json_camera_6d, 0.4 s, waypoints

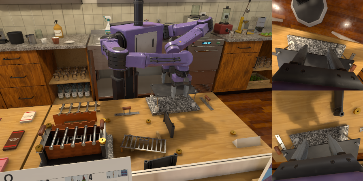R 242 24 986, 0 87 49, -98 9 -16, 60. L 209 -62 1138, -1 86 51, 98 -8 16, 61. Base. Camera 636, 0 -87 -49
{"right": {"position": [0.242, 0.024, 0.986], "rotation": [0.178, 0.483, -0.857, -0.984, 0.087, -0.156], "gripper": 0.060}, "left": {"position": [0.209, -0.062, 1.138], "rotation": [-0.178, -0.500, 0.848, 0.984, -0.078, 0.161], "gripper": 0.061}, "base": [0.000, 0.000, 0.000]}

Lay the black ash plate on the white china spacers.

{"right": {"position": [0.239, 0.054, 1.011], "rotation": [0.185, 0.504, -0.844, -0.983, 0.084, -0.165], "gripper": 0.060}, "left": {"position": [0.211, -0.028, 1.150], "rotation": [-0.177, -0.476, 0.861, 0.984, -0.084, 0.156], "gripper": 0.060}, "base": [0.000, 0.000, 0.000]}
